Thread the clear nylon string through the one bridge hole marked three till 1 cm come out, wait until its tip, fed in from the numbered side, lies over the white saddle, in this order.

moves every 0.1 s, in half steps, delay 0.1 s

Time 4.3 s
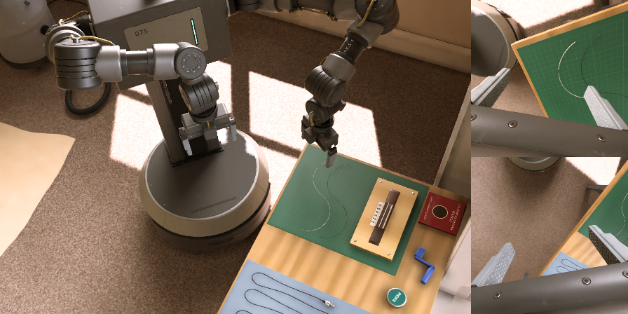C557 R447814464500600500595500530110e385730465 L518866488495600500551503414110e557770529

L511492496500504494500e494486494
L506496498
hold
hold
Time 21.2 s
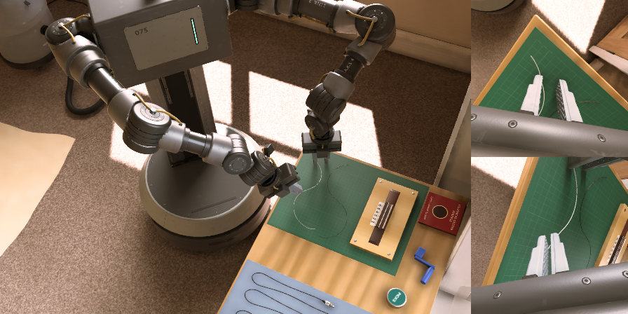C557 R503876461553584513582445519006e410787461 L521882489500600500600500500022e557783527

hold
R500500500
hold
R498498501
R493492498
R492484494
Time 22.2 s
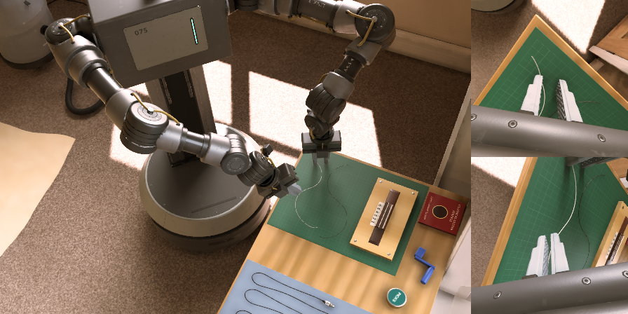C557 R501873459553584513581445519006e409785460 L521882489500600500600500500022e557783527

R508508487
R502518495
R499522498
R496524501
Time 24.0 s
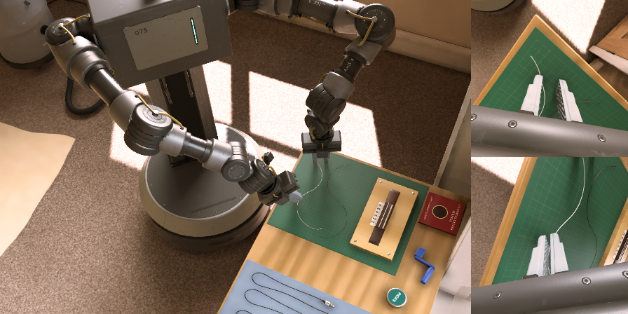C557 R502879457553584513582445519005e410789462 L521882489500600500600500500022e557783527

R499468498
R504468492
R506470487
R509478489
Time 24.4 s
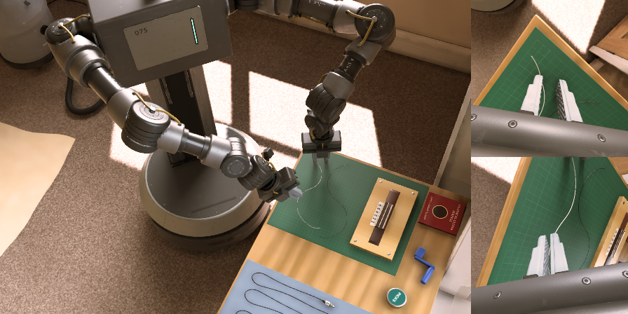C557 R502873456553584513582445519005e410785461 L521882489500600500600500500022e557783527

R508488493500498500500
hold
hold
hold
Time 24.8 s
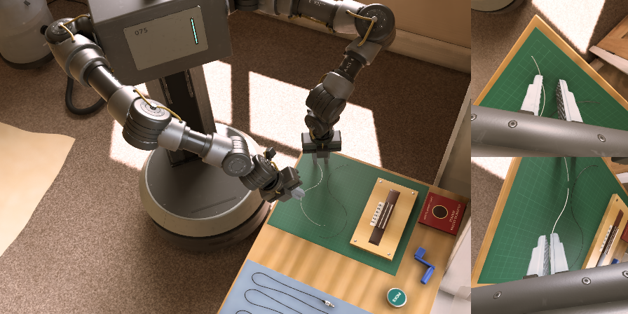C557 R504870455553584513581445520005e411784462 L521882489500600500600500500022e557783527

R501492502
R503482501
R506474500
R509474497
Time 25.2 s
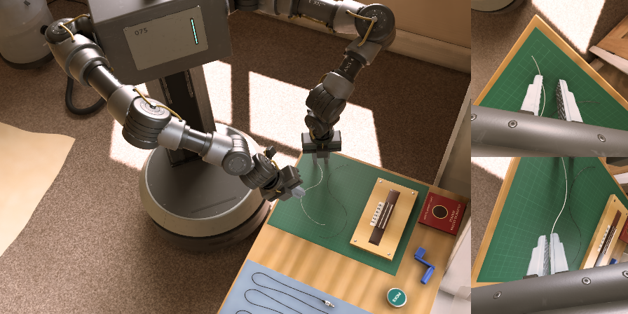C557 R504868455553584513581445520005e411783462 L521882489500600500600500500022e557783527

R515482495
R519490494
R513502495
R506512498
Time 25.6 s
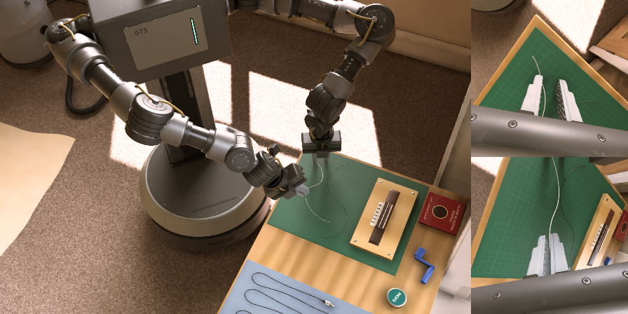C557 R507865454553584513581445520005e413781463 L521882489500600500600500500022e557783527

R498522501
R494528500
R492532501
R492534503
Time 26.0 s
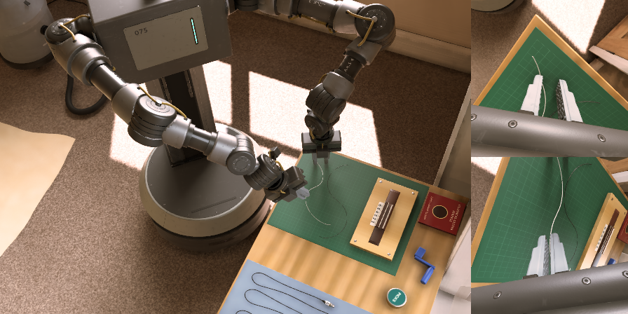C557 R506869454553584513581445520005e414784464 L521882489500600500600500500022e557783527

R492534503
R492530501
R492528501
R494524502
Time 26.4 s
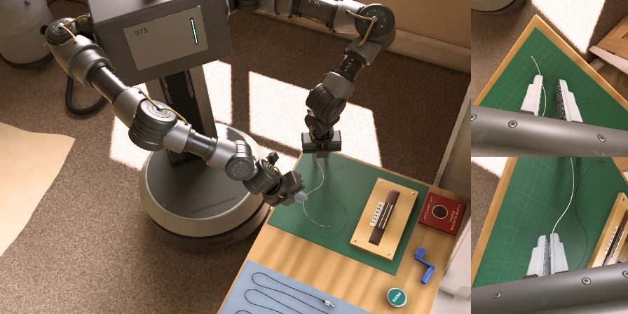C557 R505876454553584513581445520005e413788464 L521882489500600500600500500022e557783527

R497516503
R497510503
hold
R498502501
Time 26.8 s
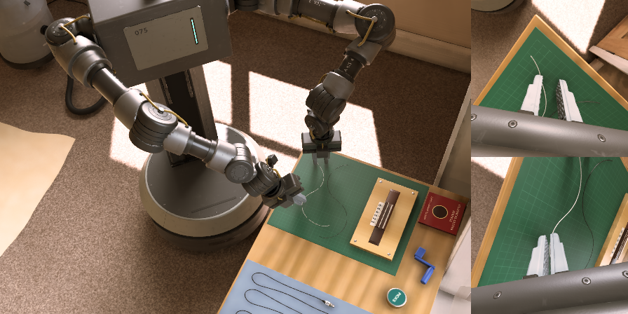C557 R504879454553584513581445520005e413791464 L521882489500600500600500500022e557783527

hold
hold
L500498500490500501500
L500496500477500501500
L501496502466500501500
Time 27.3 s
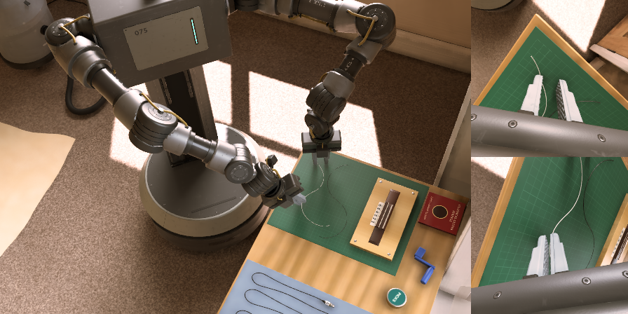C557 R504879454553584513581445520005e413791464 L521881488500600496600500500022e558784528

L499496503460500499500
L499496503460500499500e529516572
L498496501462500500500
L500498500468500500500
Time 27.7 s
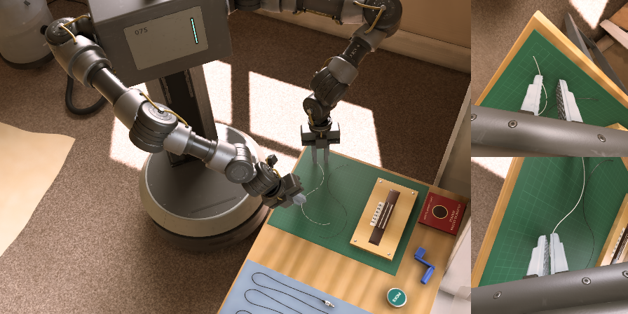C557 R504879455553584513581445520005e413791464 L521881489500596472600500500022e564786540

L501498502475500500500
L501498502485500501500
hold
hold
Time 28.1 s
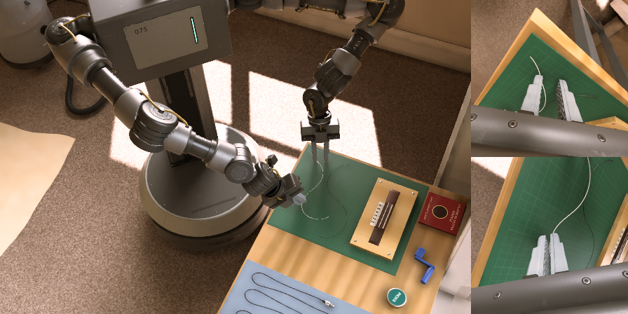C557 R504879455553584513581445520005e413790464 L521880489500591458600500500022e567790551

hold
L499502498513500500500
L499502498525500500500
L499502496538500500500
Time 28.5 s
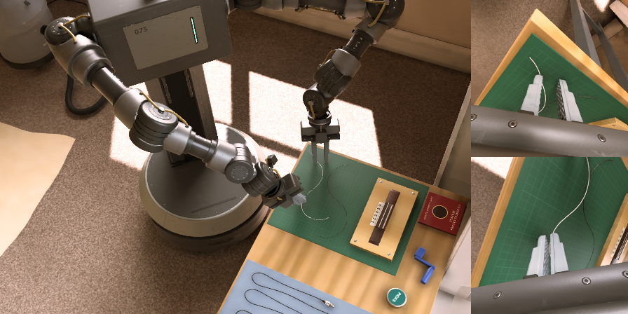C557 R504879455553584513581445520005e413790464 L521881489500593462600500500022e567789550

L499502498542500498500
L499502498542498498500
L500502500538498500500
L500502500530500500500e472482444
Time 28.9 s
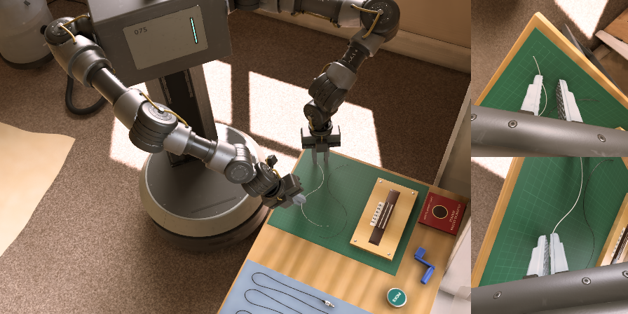C557 R504879454553584513581445520005e413790464 L520881489500599487600500501022e562785535

L501502502521500499500
L500502500513500500500
hold
hold
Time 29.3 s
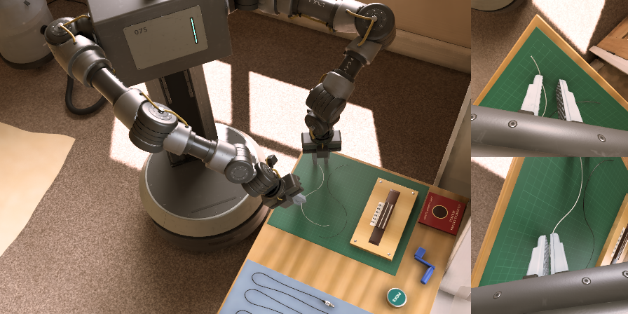C557 R504879454553584513581445520005e413790464 L521881489500600500600500501022e557783527

hold
hold
L500502500
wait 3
R500492500
R499482503
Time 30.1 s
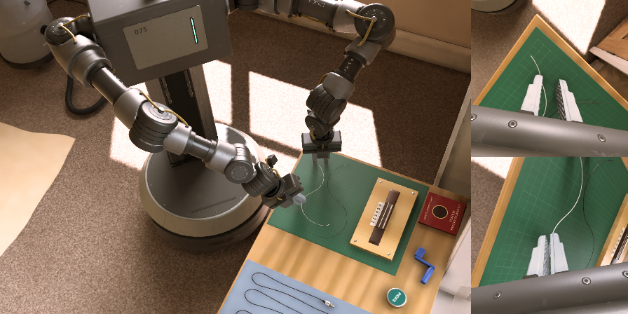C557 R504879455553584513581445520005e413790464 L521882489500600500600500501022e557783527

R498470501498502501500
R496464501
R496462499500500500500
R494462500
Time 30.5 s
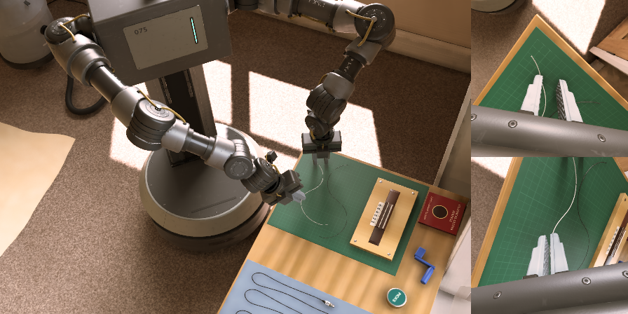C557 R504874455553584512582446520005e412786463 L521882489500600500600500501022e557783527

R490462501
R489462504
R489464506
R492466503500500500495
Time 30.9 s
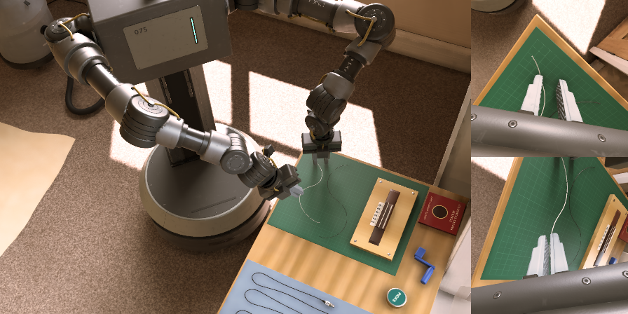C557 R502867455553584513582446520005e410780461 L521882489500600500600500501022e557783527

R501468502
R510472499
R520480495
R525490493
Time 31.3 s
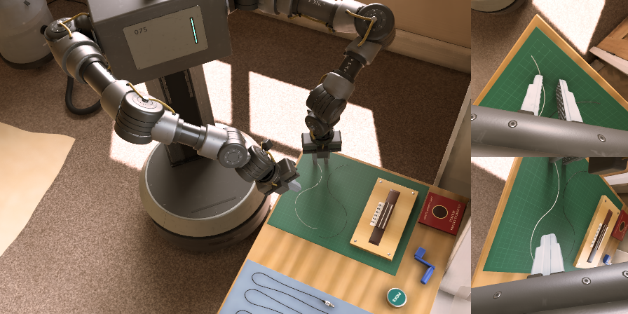C557 R502861455553584512582445520000e409775460 L521882489500600500600500501022e557783527

R525498493
R517504494
R509504497
hold
